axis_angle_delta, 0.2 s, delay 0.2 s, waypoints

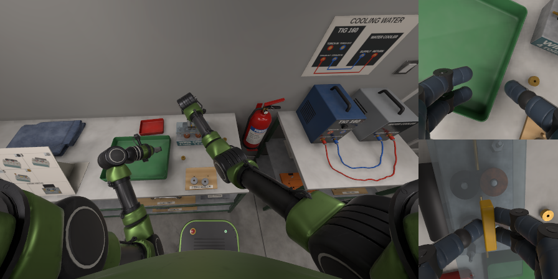R 669 103 1000, -9 0 -100, -99 -6 9, 6, tips 0 -11 144, 12 11 146, -12 11 146. L 464 292 1040, 44 8 -89, 33 -94 8, 33, tips 0 26 145, 12 -24 146, -12 -24 146. Base. Head 0 57. Camera 104 2 1724, 54 0 -84, 0 -100 0

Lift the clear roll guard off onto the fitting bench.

right position: -6.5 -6.8 0.5; rotation: 0.09 -0.72 -0.69 0.6; gripper: 0.0; thumb: 0.0 2.3 -1.2; index: 0.0 -2.0 -1.0; middle: 0.0 -1.9 -1.0
left position: 0.0 0.0 0.0; rotation: -0.57 -0.19 0.80 0.4; thumb: 0.0 0.0 0.0; index: 0.0 0.0 0.0; middle: 0.0 0.0 0.0
base: 0.0 0.0 0.0
head: -0.1 -0.1
